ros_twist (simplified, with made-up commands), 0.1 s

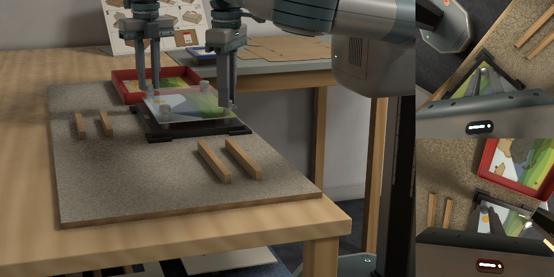R 628 -95 85, 0 0 -100, -98 -19 0, 24. L 484 109 84, 0 0 -100, 64 77 0, 24. Base. Camera 882 1460 452, -24 -92 -31, -97 26 -1

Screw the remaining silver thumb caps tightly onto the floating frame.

right_twist: {linear: {x: 0.000, y: 0.000, z: 0.000}, angular: {x: 0.00, y: 0.00, z: 0.00}}
right_gripper: {position: 0.017}
left_twist: {linear: {x: 0.000, y: 0.000, z: 0.000}, angular: {x: 0.00, y: 0.00, z: 0.00}}
left_gripper: {position: 0.017}
cmd_vel: {linear: {x: 0.000, y: 0.000}, angular: {z: 0.00}}
